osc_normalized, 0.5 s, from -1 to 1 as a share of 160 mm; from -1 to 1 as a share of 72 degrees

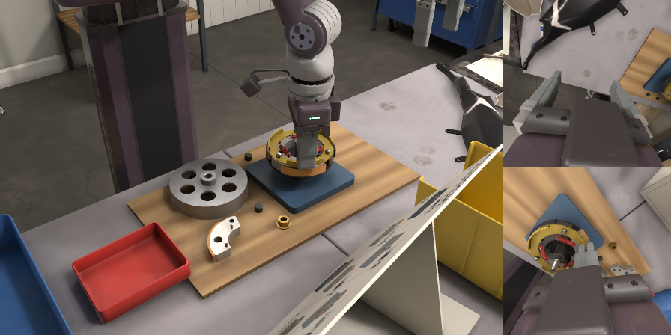R 484 31 89, 1 0 -100, 88 -47 0, 3. L 403 400 193, 1 1 -100, 18 -98 -1, 94. Base. Camera 1022 -412 596, -68 42 -60, 54 84 -2

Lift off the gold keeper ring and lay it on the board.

[-0.041, 0.082, 0.336, 0.000, 0.000, 0.000, 1.00, 0.000, 0.000, 0.000, 0.000, 0.000, 0.000, -1.00, 0.000, 0.000, 0.000]
